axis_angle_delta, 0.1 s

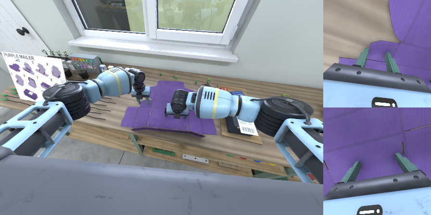R 533 -47 17, 26 0 -96, -2 -100 0, 100. L 624 167 14, 0 -6 -100, -1 -100 6, 47. Base. Head 5 52. Camera 158 7 562, 62 5 -78, 9 -100 0

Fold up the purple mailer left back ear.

right position: -0.1 0.0 -1.5; rotation: -0.16 0.78 0.61 0.7; gripper: 10.0
left position: 0.1 -1.1 0.4; rotation: -0.77 -0.19 -0.61 1.0; gripper: 4.5
base: 0.0 0.0 0.0
